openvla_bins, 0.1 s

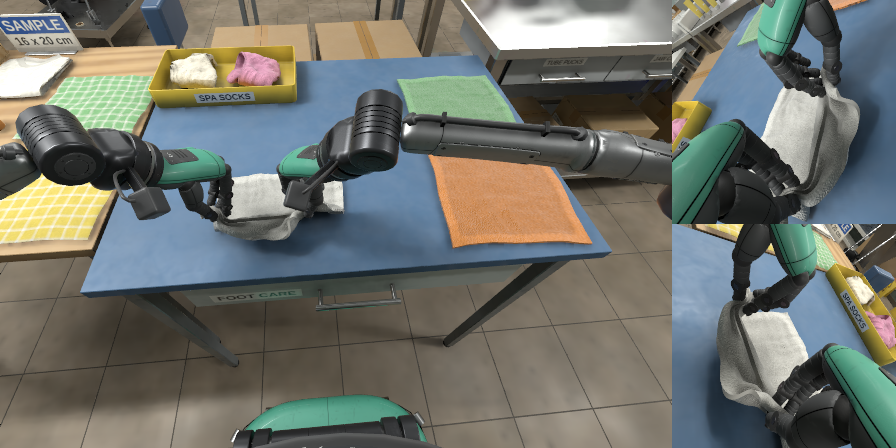R -51 -28 503, -1 58 82, -77 -53 36, 4, tips 18 38 124, 20 59 126, 3 54 126, -13 48 122, -28 50 109. L -187 -23 494, -1 57 82, -64 63 -44, 4, tips 13 -33 125, 21 -51 126, 2 -52 126, -12 -48 122, -28 -85 110. Base. Head -5 47. Camera 1265, 1 -57 -82

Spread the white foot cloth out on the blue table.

128 128 128 128 128 128 0 128 128 128 128 128 128 128 128 128 128 128 128 128 128 128 128 128 128 128 128 128 0 128 128 128 128 128 128 128 128 128 128 128 128 128 128 128 127 128 128 128 128
